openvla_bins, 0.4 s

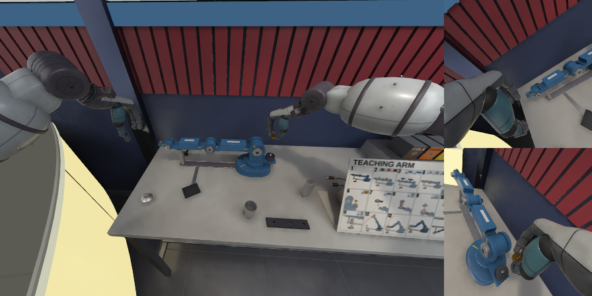R 255 -63 720, -1 78 63, -48 -55 68, 21, tips 22 37 153, 30 79 154, 6 77 154. L -349 -69 577, 1 78 63, -5 63 -77, 59, tips 22 -18 153, 30 -97 155, 6 -97 155. Base. Head 3 39. Camera 1483, 0 -78 -63

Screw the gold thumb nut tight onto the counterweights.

131 170 161 128 164 157 13 129 128 128 128 128 128 128 127 127 128 128 128 128 128 128 125 128 128 128 128 128 128 128 128 128 128 128 128 128 128
